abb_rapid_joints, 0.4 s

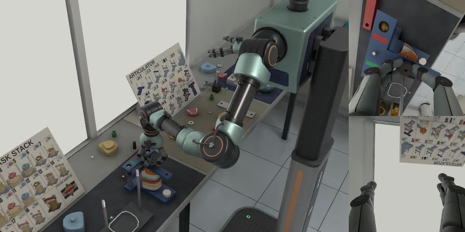R joints -30 9 138 0 -32 -89, 473 -245 1135, 97 4 -25, -7 99 -12, 126, tips 0 -75 146, 12 74 147, -12 74 147. L joints -14 50 110 47 -89 34, 359 423 947, 0 0 -100, -95 -33 0, 18, tips 0 18 144, 12 -16 145, -12 -19 146. Torso joints 867. Base. Camera -378 1319 2019, 47 -66 -59, -82 -58 0
T_ROB_R: MoveAbsJ [-30.0,8.6,137.7,-0.4,-31.7,-89.0], vmax, fine, tool0;
T_ROB_R: g_MoveTo 126.1;
T_ROB_R: Set_thumb [0.0,-74.9,145.6];
T_ROB_R: Set_index [11.5,73.6,146.7];
T_ROB_R: Set_middle [-11.5,73.6,146.7];
T_ROB_L: MoveAbsJ [-14.3,49.6,109.7,47.3,-88.7,34.0], vmax, fine, tool0;
T_ROB_L: g_MoveTo 17.6;
T_ROB_L: Set_thumb [0.0,17.6,144.1];
T_ROB_L: Set_index [11.5,-15.6,145.4];
T_ROB_L: Set_middle [-11.5,-18.6,145.9];
Set_torso [867.3];
Set_base [0.0,0.0,0.0];

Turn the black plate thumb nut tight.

T_ROB_R: MoveAbsJ [-29.9,8.5,137.7,-0.3,-31.8,-89.2], vmax, fine, tool0;
T_ROB_L: MoveAbsJ [-13.9,49.5,108.9,47.9,-88.8,-17.5], vmax, fine, tool0;
T_ROB_L: g_MoveTo 2.7;
T_ROB_L: Set_thumb [0.0,-16.9,123.4];
T_ROB_L: Set_index [11.5,11.1,132.5];
T_ROB_L: Set_middle [-11.5,11.4,132.0];
